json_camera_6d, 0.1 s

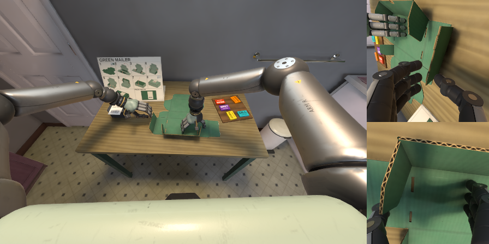R 63 36 772, 0 60 80, -99 11 -8, 123, tips 0 -70 146, 23 70 147, 0 70 147, -23 70 147. L -216 -46 748, 69 38 62, -71 48 51, 19, tips 0 20 145, 23 -19 147, 0 -17 146, -23 -18 146. Base. Camera 1459, 0 -60 -80
{"right": {"position": [0.063, 0.036, 0.772], "rotation": [0.140, 0.793, -0.593, -0.990, 0.111, -0.084], "gripper": 0.123, "thumb": [0.000, -0.070, 0.146], "index": [0.023, 0.070, 0.147], "middle": [0.000, 0.070, 0.147], "ring": [-0.023, 0.070, 0.147]}, "left": {"position": [-0.216, -0.046, 0.748], "rotation": [0.101, 0.794, -0.600, -0.715, 0.477, 0.511], "gripper": 0.019, "thumb": [0.000, 0.020, 0.145], "index": [0.023, -0.019, 0.147], "middle": [0.000, -0.017, 0.146], "ring": [-0.023, -0.018, 0.146]}, "base": [0.000, 0.000, 0.000]}

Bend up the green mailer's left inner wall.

{"right": {"position": [0.066, 0.045, 0.783], "rotation": [0.136, 0.792, -0.596, -0.991, 0.105, -0.087], "gripper": 0.126, "thumb": [0.000, -0.073, 0.145], "index": [0.023, 0.071, 0.147], "middle": [0.000, 0.072, 0.146], "ring": [-0.023, 0.073, 0.146]}, "left": {"position": [-0.207, -0.047, 0.771], "rotation": [0.104, 0.794, -0.599, -0.716, 0.477, 0.509], "gripper": 0.020, "thumb": [0.000, 0.020, 0.145], "index": [0.023, -0.018, 0.147], "middle": [0.000, -0.018, 0.146], "ring": [-0.023, -0.018, 0.146]}, "base": [0.000, 0.000, 0.000]}
